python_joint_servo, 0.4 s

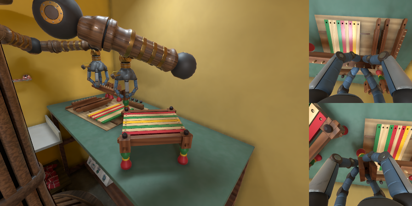R joints 60 71 -95 129 72 -98 38, 522 -220 199, 1 0 -100, 86 51 1, 35, tips 0 -20 172, 30 -9 176, -5 35 176, -16 -2 171. L joints 34 76 -90 110 77 -94 16, 606 51 217, 0 -1 -100, -50 87 -1, 24, tips 0 22 175, 19 6 174, -4 -22 174, -21 -8 175. Torso joints 388. Base. Camera -312 -667 517, 89 27 -37, 31 -95 3
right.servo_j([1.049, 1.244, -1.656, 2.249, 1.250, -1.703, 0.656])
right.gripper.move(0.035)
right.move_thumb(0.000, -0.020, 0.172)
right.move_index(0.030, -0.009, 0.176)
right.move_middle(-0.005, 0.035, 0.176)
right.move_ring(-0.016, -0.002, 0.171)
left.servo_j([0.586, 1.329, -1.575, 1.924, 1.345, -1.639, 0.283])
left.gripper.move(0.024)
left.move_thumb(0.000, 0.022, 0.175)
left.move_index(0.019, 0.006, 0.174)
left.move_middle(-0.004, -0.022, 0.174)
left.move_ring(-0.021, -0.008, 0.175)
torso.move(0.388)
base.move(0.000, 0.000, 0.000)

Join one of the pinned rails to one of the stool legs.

right.servo_j([1.028, 1.243, -1.649, 2.235, 1.265, -1.709, 0.664])
right.gripper.move(0.020)
right.move_thumb(0.000, -0.020, 0.171)
right.move_index(-0.007, 0.012, 0.149)
right.move_middle(0.014, -0.004, 0.149)
right.move_ring(-0.017, 0.006, 0.171)
left.servo_j([0.587, 1.329, -1.573, 1.927, 1.347, -1.638, 0.283])
left.gripper.move(0.009)
left.move_thumb(-0.002, 0.000, 0.161)
left.move_index(-0.010, -0.019, 0.152)
left.move_middle(0.017, 0.006, 0.154)
left.move_ring(0.009, 0.019, 0.152)
